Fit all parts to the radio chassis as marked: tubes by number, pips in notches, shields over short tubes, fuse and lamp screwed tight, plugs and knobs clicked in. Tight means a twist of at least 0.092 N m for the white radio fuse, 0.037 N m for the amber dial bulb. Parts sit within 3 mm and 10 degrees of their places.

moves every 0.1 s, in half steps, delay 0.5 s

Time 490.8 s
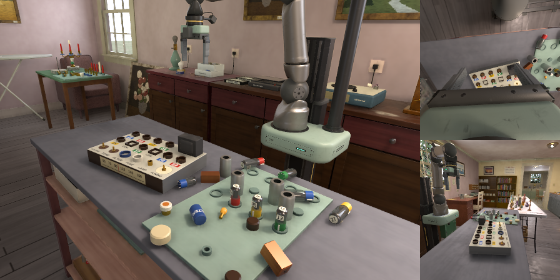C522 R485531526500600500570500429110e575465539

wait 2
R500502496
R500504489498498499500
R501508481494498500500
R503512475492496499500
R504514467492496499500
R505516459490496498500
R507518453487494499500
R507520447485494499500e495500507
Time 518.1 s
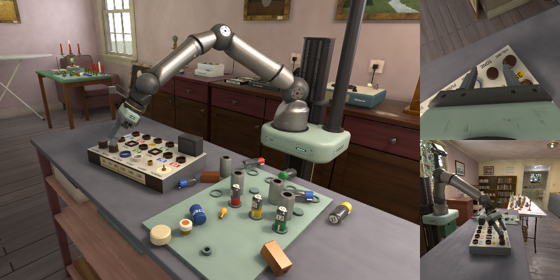C522 R418590468446580474456500590062e511507539

R559516396503496497500
R560518394
R560518399501496498500
R561516397501496498500
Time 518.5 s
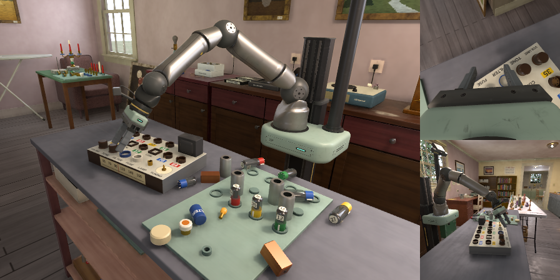C522 R430590448449582473454500589062e514505526

R561516397501496496500
R560516394501496496500
R560514394501496496500
R561514397501496498500
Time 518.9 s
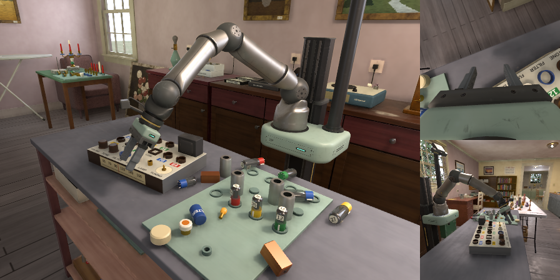C522 R445595422451583473451500587062e516508510

R557514402501496498500
R552516409501496498500
R543520427501496498500
R531520446
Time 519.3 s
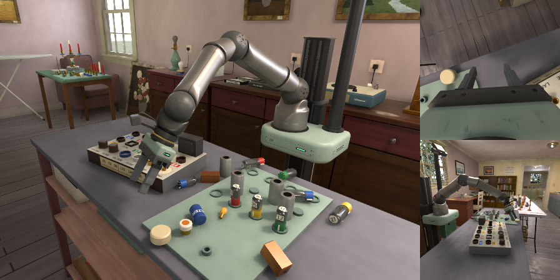C522 R458598398455585473449500586062e520517494

R515514472
R505506491
hold
hold
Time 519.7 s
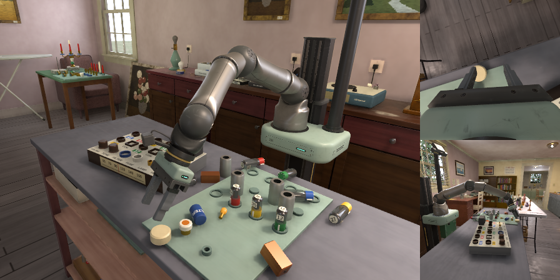C522 R468601382456586473447500585062e526527479

R500512500
R500524500
R501528498
R500522500
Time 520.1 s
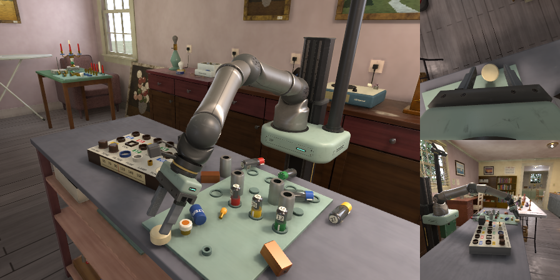C522 R470603378456586472446500584062e527530476

R500520500
R500520500
R500512500
hold
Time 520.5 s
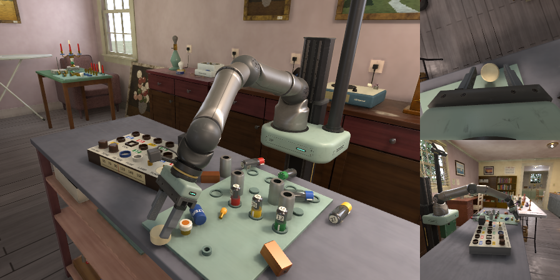C522 R470607378457586472446500584062e527532476

hold
R500500500500500500460
R500500500500500500460
R500500500500500500460
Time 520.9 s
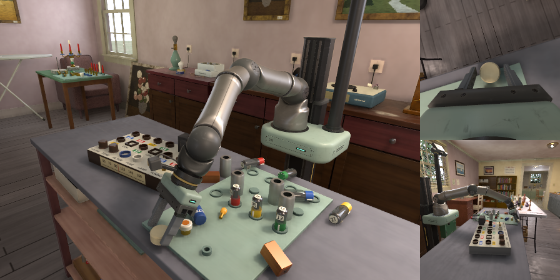C522 R470611378456586472446500584062e527534475

R501500498500500500490
R501500498500500500490
R500500500500500500490
hold
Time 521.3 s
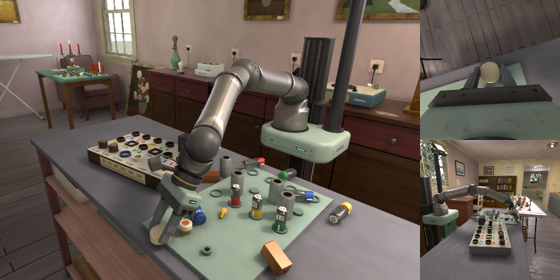C522 R470611378456586472446500584046e527534475

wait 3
R499480519500498500500
R496460544
R491454574500498500500
R489464596501496498500
R487466613501496498500
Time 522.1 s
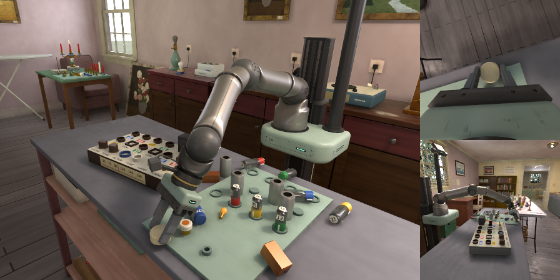C522 R470611378456586472446500584046e527534475

R488464615501496498500
R490466616501496498500e505422588
R488466615500496500500e509428587
R489470613500496500500e510440585
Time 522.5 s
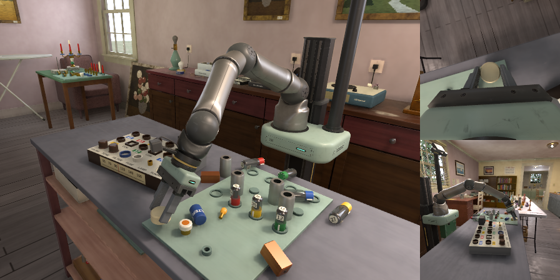C522 R469603393457585471444500583046e523518488

R489480607501496498500
R490492588
R491502567502498501500
R496506537
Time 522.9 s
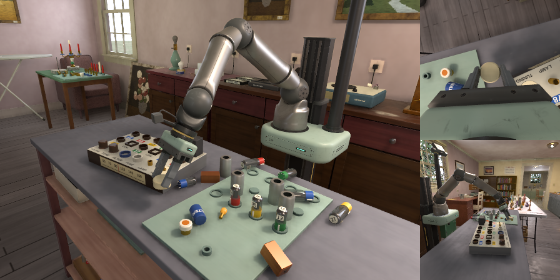C522 R466595419458585470442500581046e523500508

hold
hold
R500500500
R500502500
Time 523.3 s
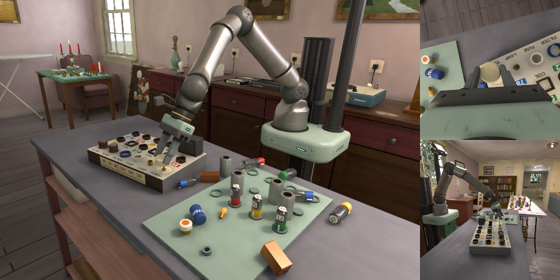C522 R464592439459586469440500580046e525492522

R498508499
R498514499
R500516500
R501518498498498499500
R500522500
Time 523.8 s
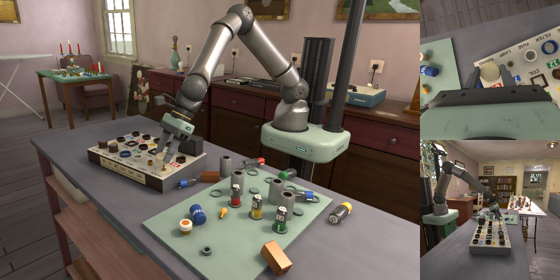C522 R464593440459586469440500580046e526492523

R499524502500500500500
hold
R500504500
hold
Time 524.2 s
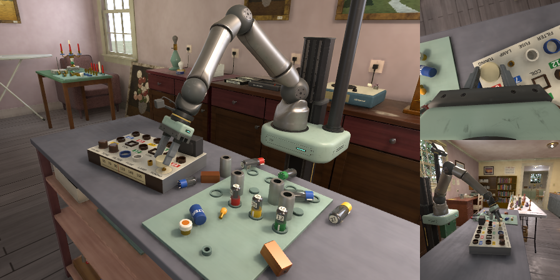C522 R464596440459586469440500580046e525493522

hold
R500516500
R500526500
R500534500
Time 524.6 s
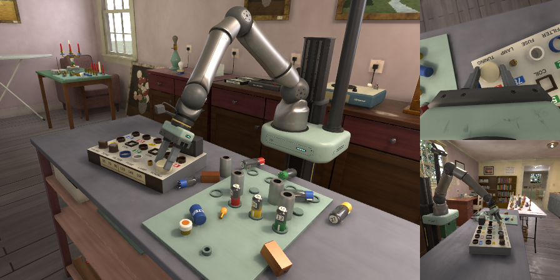C522 R464599440459586468439500580046e524494521

R500542500
R500544500
R498544499
hold
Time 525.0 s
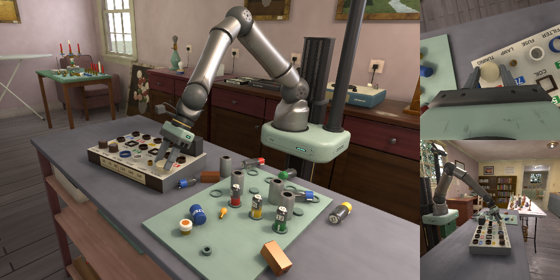C522 R464599440458585468439500580046e525494520

R498546499
hold
hold
R500526500
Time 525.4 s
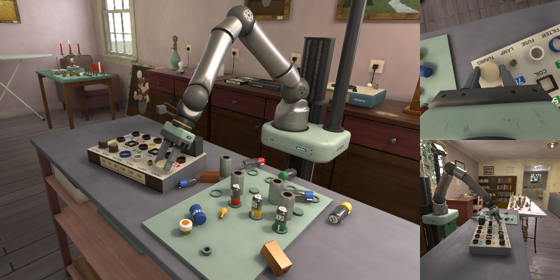C522 R464599440457584467440500580046e525494519

R500510500
R500502500
R500498500
hold
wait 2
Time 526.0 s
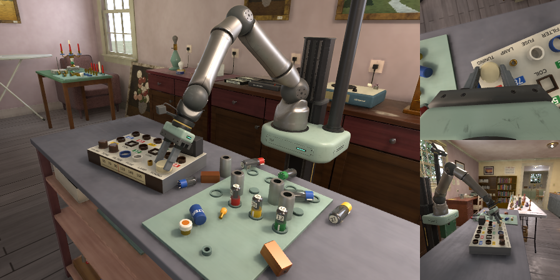C522 R464600440458585468440500580046e525494520

R498498499501500498510
R498498499501500498509
hold
hold
hold
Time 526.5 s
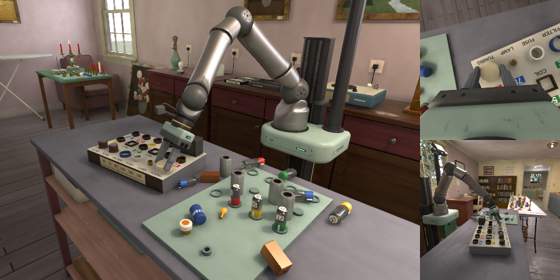C522 R464600440459586469440500580046e524494520

hold
R503468499500498500500
R506440496503490503477
R515446489514470509500
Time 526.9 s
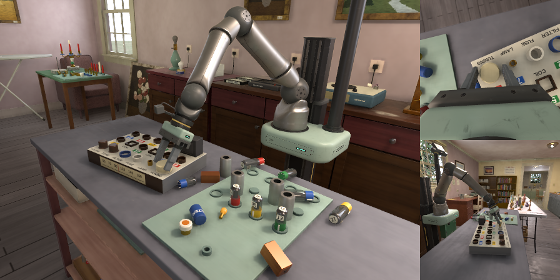C522 R463599440459586469440500580055e524494521

R524472477522448515500
R530492473526438516500
R532504472527434519500
R530510471526434521500
R532512472524434520500
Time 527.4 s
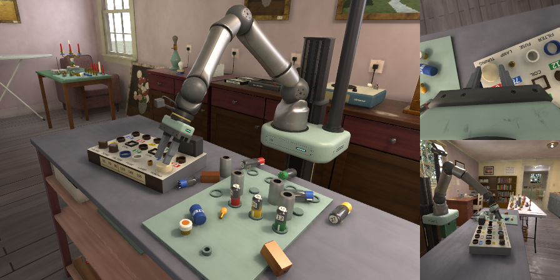C522 R465591439459586469435497576032e526492525

R532510472525434518500
R530512473524434520500
R530512471523434519500
R532512472523434519500
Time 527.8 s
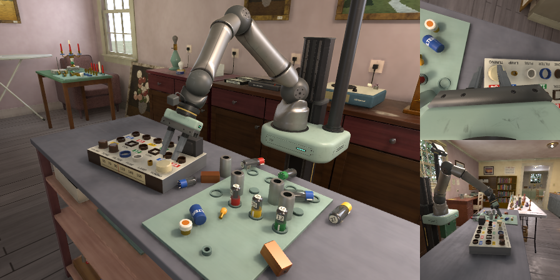C522 R471589433463587467410474535032e523494525

R532512472522434521500
R532510472522434521500
R532510472520434520500
R530512473519432522500
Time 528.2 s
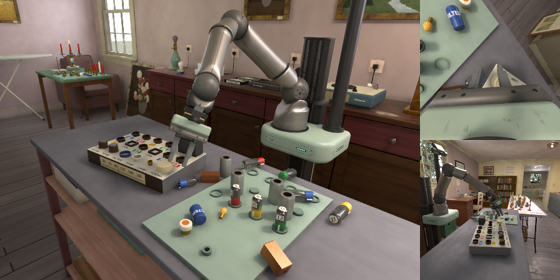C522 R478592427466588466411459481032e520498524

R530512473519432522500
R530510471517434522500
R532510472517434522500
R532510472517432522500
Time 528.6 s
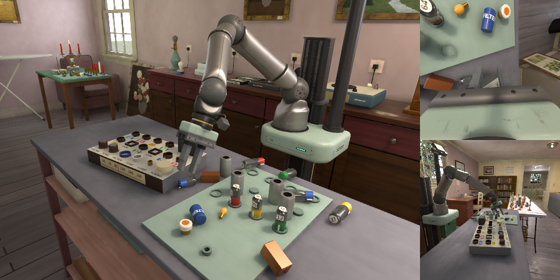C522 R485594421470589465440454434032e517502521

R530510471517432524500
R530510471515434523500
R532510472515432523500
R530510473514432525500
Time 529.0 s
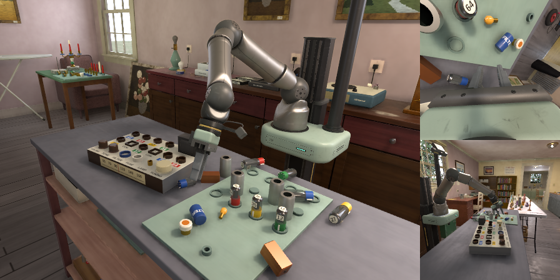C522 R493597414474589463496460408032e515507518

R532510474512432524500
R532512474512434524500
R526518476511440521500e493528480
R524520477508450518500e492528482
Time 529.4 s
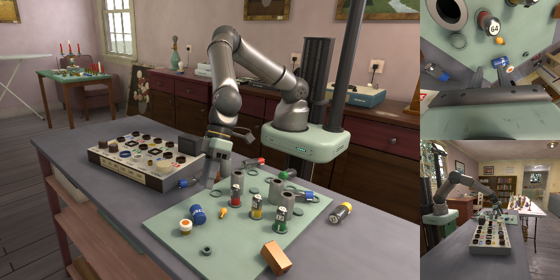C522 R499599408478590461543473414032e513512514

R513514488505470510500
hold
hold
R500500500
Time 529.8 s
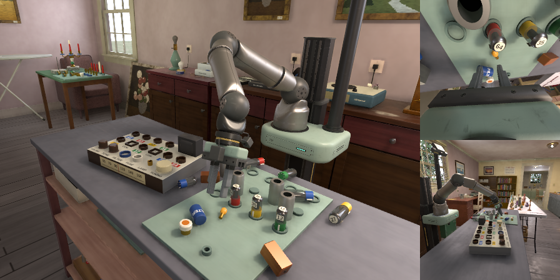C522 R506601402482590460583493445032e511517509

R500502500
R500514500
R500524500
R503526499500498500500
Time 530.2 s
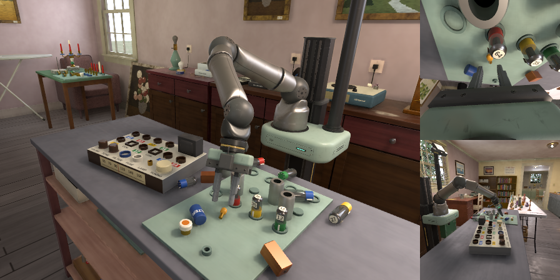C522 R508604400483590459592500462032e511519508

R502524501
R500522500
R500520500
hold
R500502500
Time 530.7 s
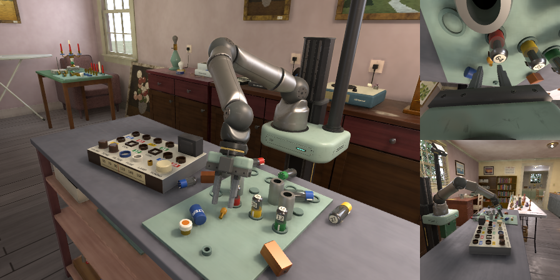C522 R508607400483590459592500462032e510521507

hold
R500500500500500500497
hold
R500500500500500500497
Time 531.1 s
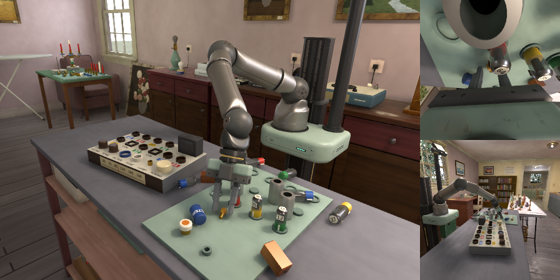C522 R509612400484590459593500463032e510523506

hold
R500500500500500500497
hold
R500500500500500500497
